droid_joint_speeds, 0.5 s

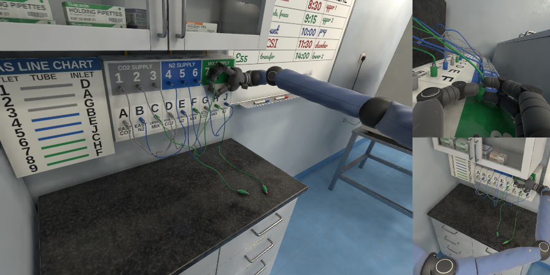R joints 82 54 -72 67 -25 62 64, 999 -346 430, 24 97 1, -14 2 99, 5, tips 0 -15 158, 15 12 160, -15 13 160. Torso joints 684. Base. Camera 367 320 644, 60 -64 -47, -70 -71 7

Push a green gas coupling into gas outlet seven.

[0.02, -0.04, -0.03, -0.08, -0.01, 0.03, -0.02, 1.00, 0.000, 0.004, -0.002, 0.000, -0.001, -0.002, 0.000, -0.001, 0.000, 0.000, 0.000, 0.000, 0.000]
